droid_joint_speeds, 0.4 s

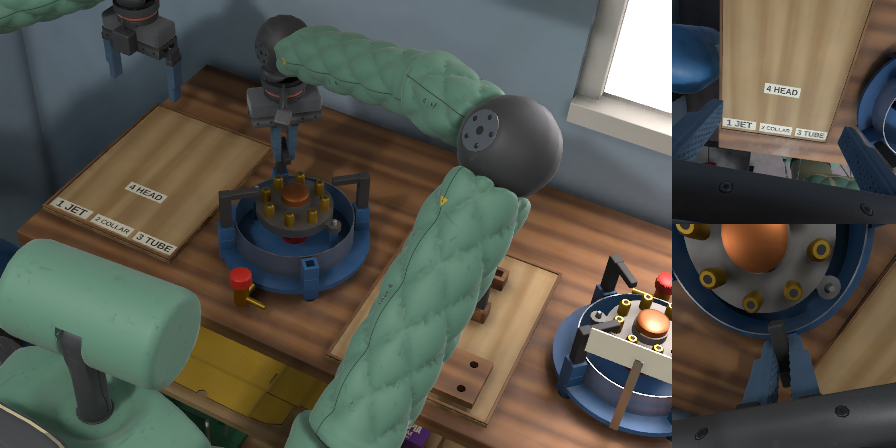R joints 141 12 -122 100 -42 71 23, 660 100 133, 0 0 -100, -67 74 0, 11. L joints 133 60 -100 112 120 -106 52, 606 329 222, 0 0 -100, -5 -100 0, 110. Torso joints 329. Camera -453 -546 1188, 65 32 -69, 47 -88 4

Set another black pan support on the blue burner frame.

[0.00, 0.00, 0.00, 0.00, 0.00, 0.00, 0.00, 0.78, 0.00, 0.00, 0.00, 0.00, 0.00, 0.00, 0.00, 0.00, 0.000]
